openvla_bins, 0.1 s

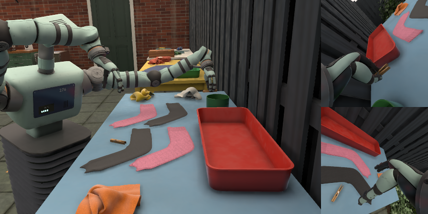R -176 -71 934, 4 96 29, 75 16 -64, 81, tips 13 -10 103, 18 89 104, 3 90 105. L 247 -87 1275, 8 99 13, -21 -11 97, 8, tips 12 -28 104, 17 -47 105, 3 -49 105. Base. Camera 425, -4 -96 -29

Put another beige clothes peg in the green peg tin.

128 128 128 128 128 128 255 128 128 128 128 128 128 128 128 128 133 123 137 126 116 124 0 128 128 128 128 128 128 128 128 128 128 128 128
